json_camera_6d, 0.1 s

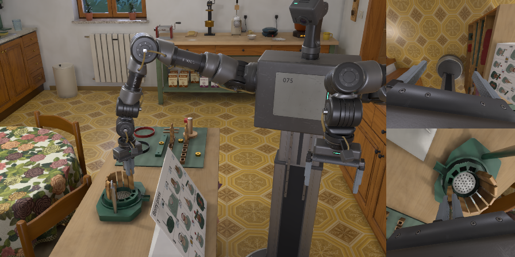R -260 178 1514, 2 91 42, -74 29 -60, 8. L 367 148 977, 2 91 42, -94 -12 31, 110. Base. Camera 932, -2 -91 -42
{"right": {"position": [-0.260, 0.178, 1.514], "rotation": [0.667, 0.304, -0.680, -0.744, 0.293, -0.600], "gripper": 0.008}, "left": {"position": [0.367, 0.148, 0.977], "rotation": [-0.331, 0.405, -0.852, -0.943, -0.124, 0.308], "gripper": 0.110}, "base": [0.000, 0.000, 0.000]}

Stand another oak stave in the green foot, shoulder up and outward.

{"right": {"position": [-0.260, 0.182, 1.516], "rotation": [0.667, 0.304, -0.680, -0.745, 0.291, -0.600], "gripper": 0.000}, "left": {"position": [0.367, 0.148, 0.977], "rotation": [-0.331, 0.405, -0.852, -0.943, -0.124, 0.308], "gripper": 0.110}, "base": [0.000, 0.000, 0.000]}
